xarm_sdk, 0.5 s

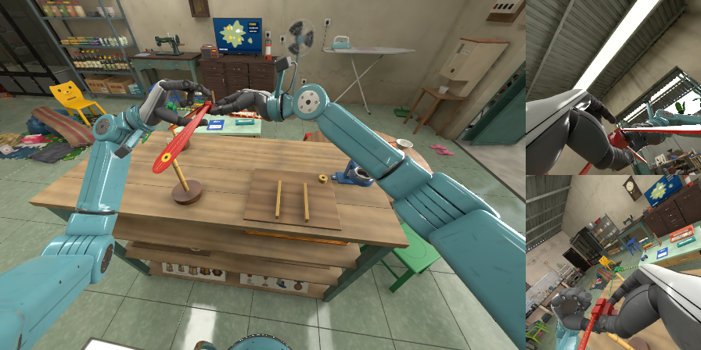R 551 188 310, -40 90 -16, 91 38 -14, 9, tips 15 29 124, 16 61 125, 7 45 62. L 535 210 320, 22 -94 -25, -24 19 -95, 34, tips 16 -13 124, 15 -80 126, 6 -43 74. Base. Head 9 44. Camera 165 13 487, 71 11 -70, 15 -99 0
right.set_servo_cartesian([551.5, 187.9, 310.2, -138.9, -77.7, 72.1])
right.set_gripper_position(81)
right.move_thumb(15.2, 28.6, 123.6)
right.move_index(15.5, 60.5, 125.2)
right.move_middle(6.6, 45.0, 62.1)
left.set_servo_cartesian([534.8, 209.6, 319.9, -104.5, -10.4, -164.1])
left.set_gripper_position(297)
left.move_thumb(15.5, -13.1, 124.3)
left.move_index(15.1, -80.0, 125.7)
left.move_middle(6.4, -43.3, 74.5)
base.move(0.0, 0.0, 0.0)
head.move(8.9, 44.1)

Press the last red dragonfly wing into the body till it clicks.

right.set_servo_cartesian([551.4, 188.0, 310.2, -138.8, -77.7, 72.0])
right.set_gripper_position(0)
right.move_thumb(16.3, 39.4, 120.6)
right.move_index(17.1, 50.1, 121.8)
right.move_middle(6.5, 45.0, 62.1)
left.set_servo_cartesian([511.8, 274.1, 339.6, -104.5, -10.4, -164.1])
left.set_gripper_position(299)
left.move_thumb(15.6, -13.2, 124.4)
left.move_index(15.1, -80.9, 125.6)
left.move_middle(6.4, -43.3, 73.8)
